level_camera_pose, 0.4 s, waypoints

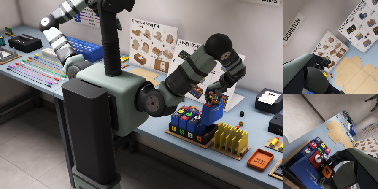R 269 889 1452, 0 100 0, -71 -1 71, 34, tips 13 16 105, 20 63 105, 5 63 105, -8 36 47. L -183 687 1855, 0 100 0, -63 0 -77, 81, tips 13 10 103, 18 -89 104, 3 -89 105, -11 -90 102. Base. Camera 1087, -3 50 87, 100 6 0
R567722613500600500429499571034t500500500i500500500m500500500r500500500 L454672714500600500437500423081t500500500i500500500m500500500r500500500 B500500500

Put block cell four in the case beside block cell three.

R562732611499600500424500565019t501532488i499483495m500483494r500501500
